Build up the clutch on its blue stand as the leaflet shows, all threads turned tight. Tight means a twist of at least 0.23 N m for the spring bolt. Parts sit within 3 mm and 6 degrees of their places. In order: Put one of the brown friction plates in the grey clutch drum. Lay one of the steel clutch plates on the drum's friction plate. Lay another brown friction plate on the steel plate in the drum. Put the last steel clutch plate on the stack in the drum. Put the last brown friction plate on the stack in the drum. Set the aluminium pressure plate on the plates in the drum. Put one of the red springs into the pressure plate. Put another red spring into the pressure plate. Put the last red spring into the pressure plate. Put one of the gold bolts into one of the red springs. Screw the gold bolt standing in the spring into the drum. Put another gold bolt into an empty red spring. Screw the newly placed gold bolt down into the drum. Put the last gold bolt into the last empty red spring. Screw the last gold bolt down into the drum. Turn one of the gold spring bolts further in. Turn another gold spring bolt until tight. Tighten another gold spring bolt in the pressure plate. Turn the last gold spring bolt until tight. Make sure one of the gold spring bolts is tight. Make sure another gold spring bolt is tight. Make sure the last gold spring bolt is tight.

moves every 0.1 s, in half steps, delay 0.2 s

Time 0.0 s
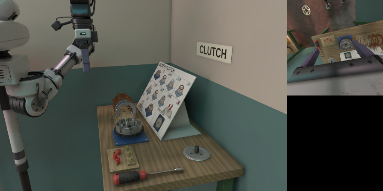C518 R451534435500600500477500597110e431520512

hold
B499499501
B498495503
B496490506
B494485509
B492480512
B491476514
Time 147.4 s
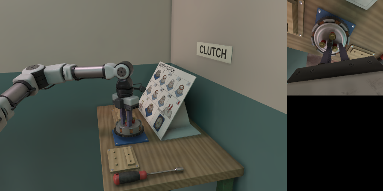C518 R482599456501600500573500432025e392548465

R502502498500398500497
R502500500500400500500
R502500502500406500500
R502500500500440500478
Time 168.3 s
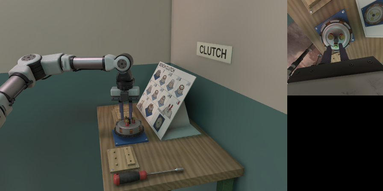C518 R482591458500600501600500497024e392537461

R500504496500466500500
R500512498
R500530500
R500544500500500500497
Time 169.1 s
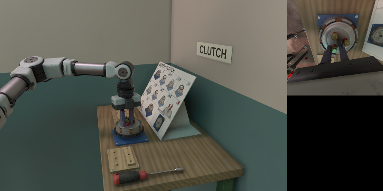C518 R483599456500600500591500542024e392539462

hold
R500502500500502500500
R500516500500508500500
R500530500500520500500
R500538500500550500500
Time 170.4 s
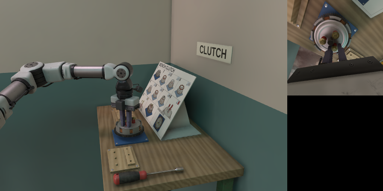C518 R482600455501600501582500443018e392546464

R504502506500526500510
R504496504500508500508e502502500
Re500506502
R504496502
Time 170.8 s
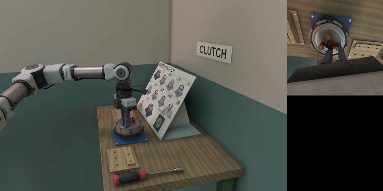C518 R482600456500600500552500415017e391547465

R502500500500500500500
R500500500
hold
hold
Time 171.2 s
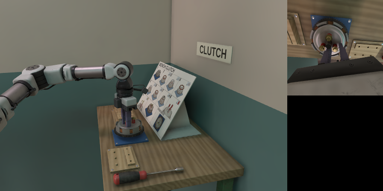C518 R482599456500600500551500414025e392548465

hold
R500496498500472500500
R500492498500442500500
R502488498500420500500
R502486498500410500500
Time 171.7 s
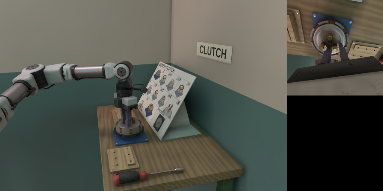C518 R482598456501600500562500422025e392547465

R502486496500406500500
R502486498500408500500
R502488498500416500500
R502490498500428500491
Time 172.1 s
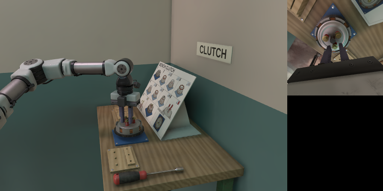C518 R483596456501600500597499475025e392542463

R500496498500456500500
R500498500
hold
hold
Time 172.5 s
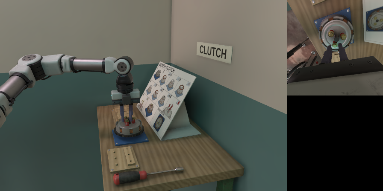C518 R483594455501600500599499517016e392537461

R500504500
R500506500500500500484
hold
hold
hold
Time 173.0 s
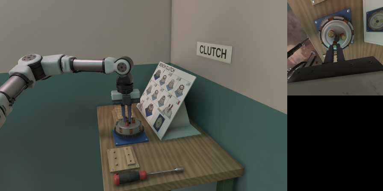C518 R483594455501600500599499517009e392537462

R500506500
R500524500
R500540500500504502500
R498542500500520502500
R498542500498538502500
R496542500496548504500
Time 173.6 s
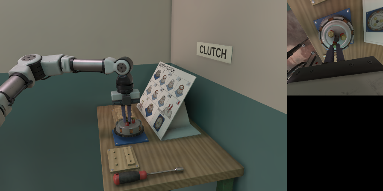C518 R483594455501600501599498516009e392537462

R496538500496548504500
R498522500498532504500
R498504502498514502510
R500500502498504502509
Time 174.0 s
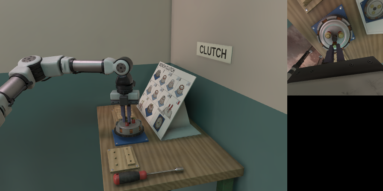C518 R483594455502600501599499487010e392539462

R500498502
hold
hold
hold
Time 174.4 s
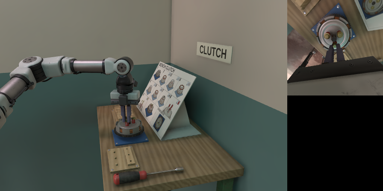C518 R483594455500600500598500482010e392539462

hold
hold
R500488498e500502500
R496470498500500500530
R486446497
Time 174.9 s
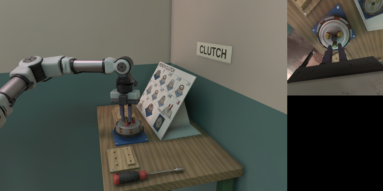C518 R483594456500600500598500482019e392539462

R470428496
R451428490
R435438487
R435456485
